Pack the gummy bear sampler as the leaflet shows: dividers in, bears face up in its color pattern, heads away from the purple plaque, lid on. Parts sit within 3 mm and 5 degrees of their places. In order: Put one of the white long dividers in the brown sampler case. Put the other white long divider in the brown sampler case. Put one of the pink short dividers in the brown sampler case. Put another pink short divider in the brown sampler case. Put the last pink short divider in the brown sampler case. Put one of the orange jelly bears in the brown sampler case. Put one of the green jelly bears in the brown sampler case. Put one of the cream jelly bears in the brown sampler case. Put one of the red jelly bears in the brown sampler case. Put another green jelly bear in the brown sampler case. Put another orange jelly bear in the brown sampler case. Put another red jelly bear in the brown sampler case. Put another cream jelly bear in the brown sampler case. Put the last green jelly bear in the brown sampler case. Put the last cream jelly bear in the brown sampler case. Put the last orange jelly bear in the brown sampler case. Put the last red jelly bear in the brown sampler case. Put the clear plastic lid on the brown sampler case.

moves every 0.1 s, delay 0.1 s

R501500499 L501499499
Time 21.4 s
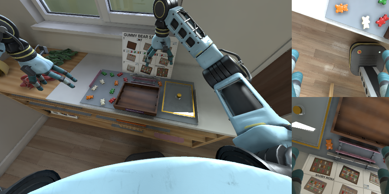C556 R519583366500600500401500488112t519434631i519566631m481566631r481434631e567558313 L404584325500600500599500512112t519566631i519434631m481434631r481566631e381560259

B503503496
B510511485
R500500500 B521522470
L498502502 B531531457
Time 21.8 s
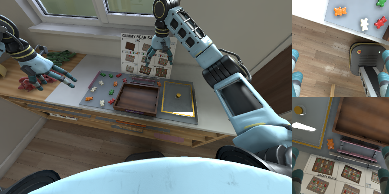C555 R519583367500600500401500488112t519434631i519566631m481566631r481434631e565558315 L403583326500600500599500512112t519566631i519434631m481434631r481566631e381560258

B538537447
B541541442
B542542440
B540539444
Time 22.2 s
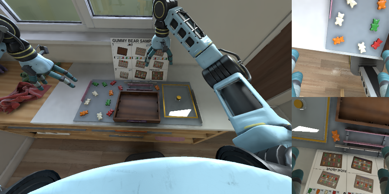C556 R519584367500600500401500488112t519434631i519566631m481566631r481434631e567558313 L404584325500600500599500512112t519566631i519434631m481434631r481566631e384560254

B534534452
B526526463
B516516477
hold
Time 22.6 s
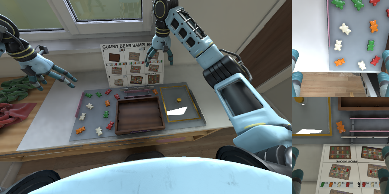C556 R520584366500600500401500488112t519434631i519566631m481566631r481434631e568558312 L404584325500600499599500512112t519566631i519434631m481434631r481566631e382560258

hold
hold
hold
hold
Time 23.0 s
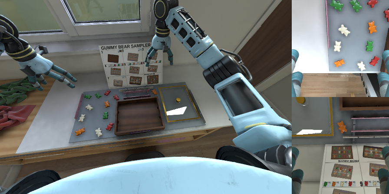C556 R519583366500600500401500488112t519434631i519566631m481566631r481434631e566558314 L404583325500600500599500512112t519566631i519434631m481434631r481566631e380560259

hold
hold
hold
hold
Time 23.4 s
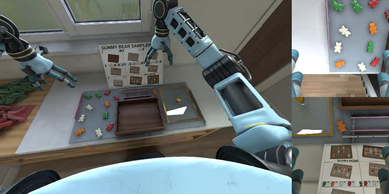C556 R519584366500600500401500488112t519434631i519566631m481566631r481434631e567558313 L404584325500600500599500512112t519566631i519434631m481434631r481566631e382560258

hold
hold
R509506495500500501500t500502500i500498500m500498500r500502500e513503498 L505508494t500498500i500503500m500503500r500497500
R520512490500500502500t500504501i500493502m500493502r500507502e528507495 L510518488t500489500i500511500m500511500r500489500e494498487
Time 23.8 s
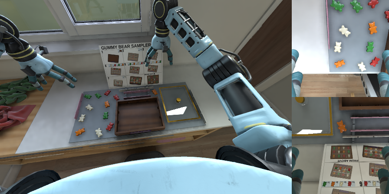C556 R519584366500600500401500488112t519434631i519566631m481566631r481434631e567558314 L404584325500600500599500512112t519566631i519434631m481434631r481566631e381560259

R536523483500500504500t500516504i500476505m500476505r500524505e551510489 L518533478t500488500i500512500m500512500r500488500
R549531477499500506500t500509500i500491500m500491500r500509500e567509481 L524545470t500489500i500511500m500511500r500489500
R559540472499500508500t500508499i500494498m500494498r500506498e579508470 L528553465t500489500i500511500m500511500r500489500
R565545468498500508500t500504497i500499496m500499496r500501496e579509461 L528555464t500489500i500511500m500511500r500489500
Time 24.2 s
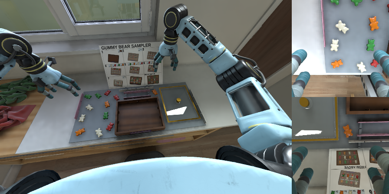C556 R530591362496600501401496488089t519446633i519551634m481551634r481449634e580561311 L409594319499600500599501512091t519553631i519446631m481446631r481554631e379560253

R568547466497500509500t500508499i500495498m500495498r500505498 L524547469t500489500i500511500m500511500r500489500
R570548465497500509500t500510499i500491499m500491499r500509499 L519537475t500489500i500511500m500511500r500489500
R570548466498500509500t500511500i500489500m500489500r500511500 L512522484t500489500i500511500m500511500r500489500
R571548466498500508500t500512500i500488500m500488500r500512500 Lt500489500i500511500m500511500r500489500
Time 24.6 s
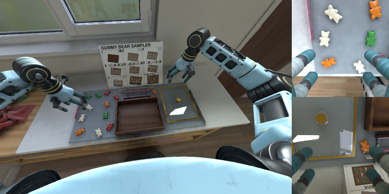C556 R550606352487599499402487488075t519455631i519546631m481546631r481454631e604564298 L416609310500600500599500512064t519539631i519459631m481459631r481541631e377561245

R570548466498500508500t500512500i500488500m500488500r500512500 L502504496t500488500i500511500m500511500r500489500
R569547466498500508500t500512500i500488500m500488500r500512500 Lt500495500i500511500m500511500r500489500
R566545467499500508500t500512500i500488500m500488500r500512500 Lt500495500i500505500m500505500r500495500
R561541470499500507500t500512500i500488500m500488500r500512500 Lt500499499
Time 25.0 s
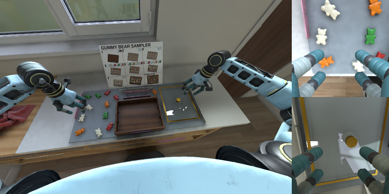C556 R571621342477597497403477489047t519470631i519533631m481533631r481467631e619564279 L416611309500600500599500512041t519528631i519471632m481471632r481529632e376561244

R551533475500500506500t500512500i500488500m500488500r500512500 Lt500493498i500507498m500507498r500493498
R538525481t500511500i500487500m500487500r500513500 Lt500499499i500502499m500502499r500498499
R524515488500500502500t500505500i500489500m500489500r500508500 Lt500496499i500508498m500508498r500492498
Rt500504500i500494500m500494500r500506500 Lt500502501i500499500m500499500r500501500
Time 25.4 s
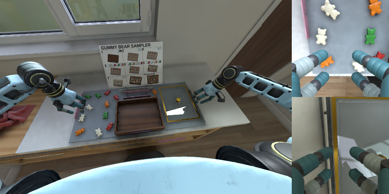C556 R586631335471596497405471489019t519484631i519519631m481519631r481481631e625560267 L416611309500600500599500512033t519524630i519475630m481475631r481525630e376561244

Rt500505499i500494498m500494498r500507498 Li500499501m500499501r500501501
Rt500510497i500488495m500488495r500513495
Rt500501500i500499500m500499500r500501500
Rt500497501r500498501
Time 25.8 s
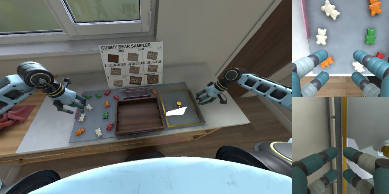C556 R589633334471596497405470488006t519489630i519511630m481511630r481488630e626559265 L416611309500600500599500512034t519525631i519475631m481475631r481525631e376561244

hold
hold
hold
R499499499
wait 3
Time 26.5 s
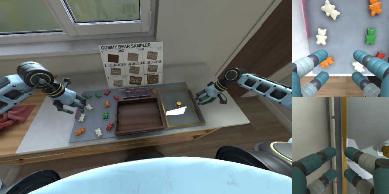C556 R588633334471596497405471489011t519486631i519513631m481513631r481487631e626559265 L416611309500600500599500512035t519525631i519474631m481474631r481526631e376561244

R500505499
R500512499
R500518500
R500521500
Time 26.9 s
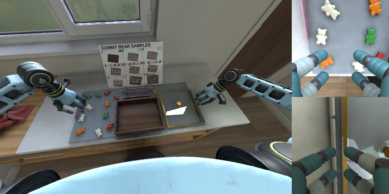C556 R588635334471596497405470489011t519486631i519513631m481513631r481487631e626559266 L416611309500600500599500512035t519525631i519474631m481474631r481526631e376561244

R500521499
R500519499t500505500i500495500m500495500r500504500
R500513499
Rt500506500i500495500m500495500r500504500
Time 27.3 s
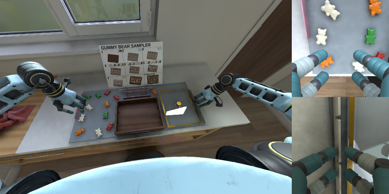C556 R588641334471596496405470489007t519488631i519511631m481511631r481488631e625562267 L416611309500600500599500512035t519525631i519474631m481474631r481526631e376561244

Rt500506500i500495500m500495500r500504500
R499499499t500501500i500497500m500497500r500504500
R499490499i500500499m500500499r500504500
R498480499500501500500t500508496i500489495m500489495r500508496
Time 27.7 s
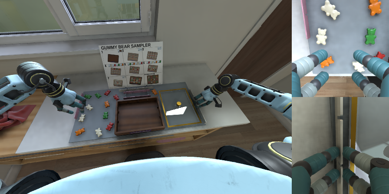C556 R588642334471596497405471488001t519492632i519509632m481509632r481491631e625562268 L416611309500600500599500512035t519525631i519474631m481474631r481526631e376561244

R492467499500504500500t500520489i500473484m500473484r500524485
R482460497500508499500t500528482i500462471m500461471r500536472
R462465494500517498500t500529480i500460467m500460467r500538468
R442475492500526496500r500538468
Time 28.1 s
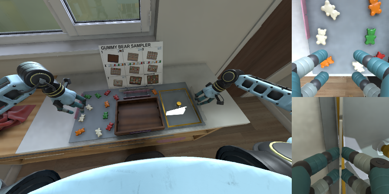C556 R585633334471596498404471494000t519494630i519507631m481506630r481493630e626560266 L416611309500600500599500512035t519525631i519474631m481474631r481526631e376561244

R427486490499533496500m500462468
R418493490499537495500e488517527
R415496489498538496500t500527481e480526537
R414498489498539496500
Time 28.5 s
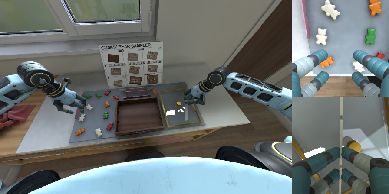C556 R563628332478597506406477527000t519495630i519507631m481506630r481494630e625561269 L416611309500600500599500512035t519525631i519474631m481474631r481526631e376561244

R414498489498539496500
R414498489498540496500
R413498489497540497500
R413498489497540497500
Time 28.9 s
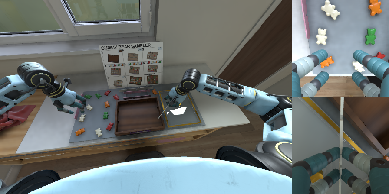C556 R537629329487599511424483563000t519495630i519507631m481506630r481494630e614573284 L416611309500600500599500512035t519526631i519474631m481474631r481526631e376561244

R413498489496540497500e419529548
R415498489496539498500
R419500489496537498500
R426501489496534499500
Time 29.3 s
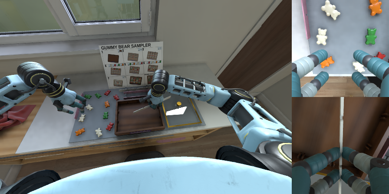C556 R510628326495599510457489590000t519495630i519507631m481506630r481494630e590583300 L417611309500600500599500512035t519526631i519474631m481474631r481526631e377561244

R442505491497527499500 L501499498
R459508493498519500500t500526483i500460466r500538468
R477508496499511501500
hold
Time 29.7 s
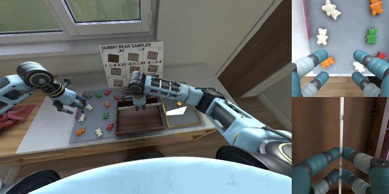C556 R492630323499600507484493598000t519495630i519507631m481506630r481494630e568587304 L417611309500600500599500512035t519526631i519474631m481474631r481526631e377561244

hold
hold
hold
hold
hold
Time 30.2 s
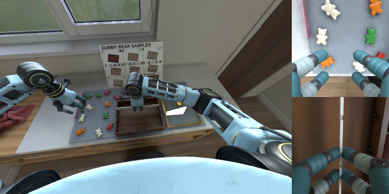C556 R490631323498600507487493599000t519495630i519507631m481506630r481494630e565588304 L417611309500600500599500512035t519526631i519474631m481474631r481526631e377561244

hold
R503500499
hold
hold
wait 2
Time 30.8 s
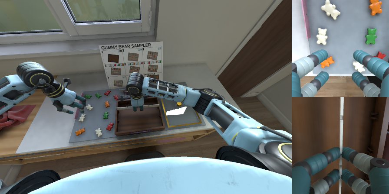C556 R491631323498600507487493599000t519495630i519507631m481506630r481494630e566588304 L417611309500600500599500512035t519526631i519474631m481474631r481526631e377561244

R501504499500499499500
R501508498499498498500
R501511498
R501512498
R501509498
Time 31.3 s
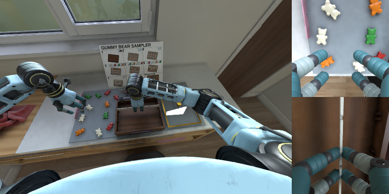C556 R491633323500600506486494599000t519495630i519507631m481506630r481494630e565588304 L417611309500600500599500512035t519526631i519474631m481474631r481526631e377561244

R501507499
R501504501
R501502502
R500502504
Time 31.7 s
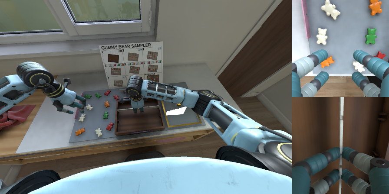C556 R491635323500600506485494599000t519495630i519507631m481506630r481494630e565589303 L417611309500600500599500512035t519526631i519474631m481474631r481526631e377561244

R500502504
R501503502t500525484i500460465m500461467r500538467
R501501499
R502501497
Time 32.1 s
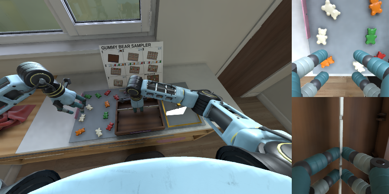C556 R491636324500600505485495599000t519495630i519507631m481506630r481494630e565589303 L417611309500600500599500512035t519526631i519474631m481474631r481526631e377561244

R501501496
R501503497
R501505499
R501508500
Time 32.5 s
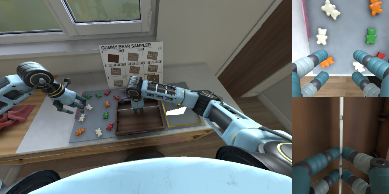C556 R491637323500600506485494599000t519495630i519507631m481506630r481494630e565589303 L417611309500600500599500512035t519526631i519474631m481474631r481526631e377561244

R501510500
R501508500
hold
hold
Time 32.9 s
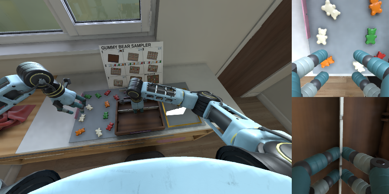C556 R491639323500600506485494599000t519495630i519507631m481506630r481494630e565590302 L417611309500600500599500512035t519526631i519474631m481474631r481526631e377561244

hold
Rt500519489i500467476m500468477r500531477
Rt500507497i500487494m500488494r500512494
Rt500499500i500501500m500501500r500499500
Rt500497500i500503500m500503500r500497500
R501500499t500495500i500505500m500505500r500495500
hold
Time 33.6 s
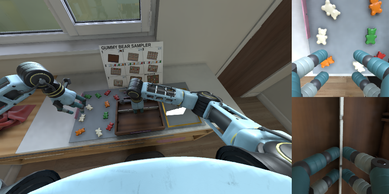C556 R491640323500600506485494599000t519492630i519509631m481508631r481492630e565590302 L417611309500600500599500512035t519526631i519474631m481474631r481526631e377561244

Rm500503500
Rt500498500i500502500m500502500
R501497499t500498501m500502500r500499501
R501490499r500499501
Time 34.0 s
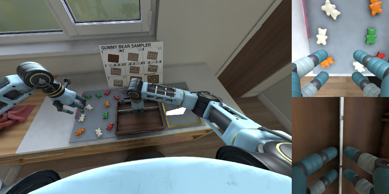C556 R491640323500600506485494599008t519488630i519513631m481512631r481488630e565590302 L417611309500600500599500512035t519526631i519474631m481474631r481526631e377561244

R502481502
R507476516499500500500
R514476534497500500500e502481511
R521483553495501499500
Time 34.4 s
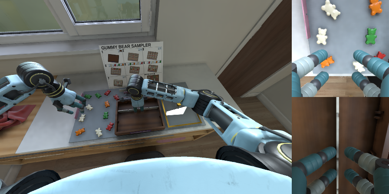C556 R492635326500600505485495599011t519487631i519513631m481513631r481487631e565589303 L417611309500600500599500512035t519526631i519474631m481474631r481526631e377561244

R527491566494501499500t500501500i500498500m500499500r500502500
R529496574494501500500i500499500r500501500
R531498576494501500500r500501500
R529499573494501500500
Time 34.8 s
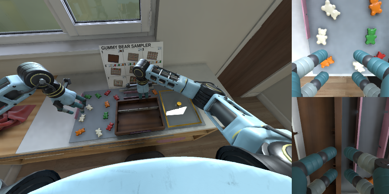C556 R499632346501600498486502599009t519488631i519512631m481513631r481488631e565583307 L417611309500600500599500512035t519526631i519474631m481474631r481526631e377561243

R527499567495501500500
R522499554497501500500
R518499540498501500500
R512499523
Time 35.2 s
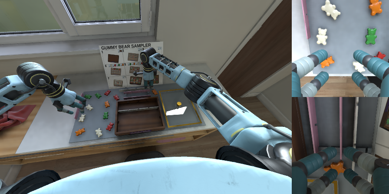C556 R507632366501600491487509599009t519488631i519512631m481512631r481488631e555574310 L417611308500600500599500512035t519526631i519474631m481474631r481526631e377561243

R507499511
hold
hold
hold
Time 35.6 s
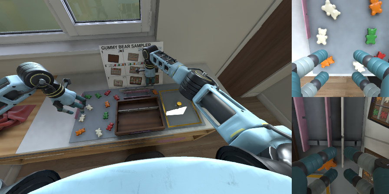C556 R509632371501600490488510599009t519488631i519512631m481512631r481488631e548570310 L417611308500600500599500512035t519526631i519474631m481474631r481526631e377561243

hold
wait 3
R501499497
hold
hold
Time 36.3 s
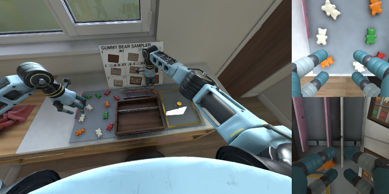C556 R509632371501600491488509599009t519488631i519512631m481512631r481488631e548570310 L417611308500600500599500512035t519526631i519474631m481474631r481526631e377561243

hold
hold
R501506499
R501512499
R501518499
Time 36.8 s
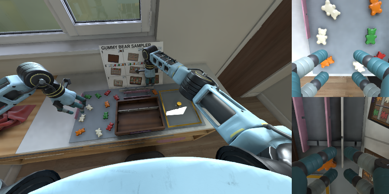C556 R509633371501600491488509599009t519488631i519512631m481512631r481488631e549571310 L417611308500600500599500512035t519526631i519474631m481474631r481526631e377561243

R501521498
R501521498
R501519498t500505500i500495500m500496500r500505500
R501513498
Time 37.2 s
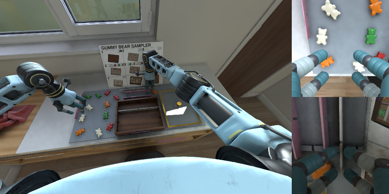C556 R508639371501600491488509599008t519488631i519512631m481512631r481488631e545572309 L417611308500600500599500512035t519526631i519474631m481474631r481526631e377561243

R502507498t500505500i500495500m500495500r500505500
Rt500505500i500495500m500495500r500505500
R502499498t500501499i500498499m500499499r500502499
R502490498t500512493i500482490m500484491r500518490
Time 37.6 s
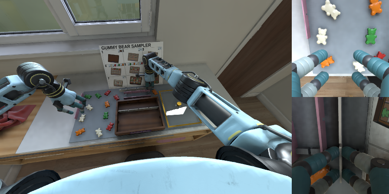C556 R508642371501600491487509599000t519493632i519508632m481509631r481492632e542572309 L417611309500600500599500512035t519526631i519474631m481474631r481526631e377561243

R502480497t500522486i500468477m500469478r500532477
R502466490t500528480i500460466m500461468r500540466
R504459478501500500500e551505506
R507464458502500501500t500526482i500461467r500538468
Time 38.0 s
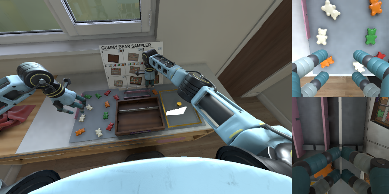C556 R508635370501600491488509599000t519495630i519507630m481507630r481495630e547572309 L417611308500600500599500512035t519526631i519474631m481474631r481526631e377561243

R510475439502500501500
R512487423502500501500
R514494414502500500500
R514498410502500500500
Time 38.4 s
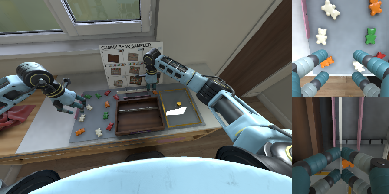C556 R510628355500600495488505599000t519495630i519507630m481507630r481495630e568578308 L417611308500600500599500512035t519526631i519474631m481474631r481526631e377561243

R513499409501500500500
R513501412501500501500e538515477
R512503418
R510506434500500500500
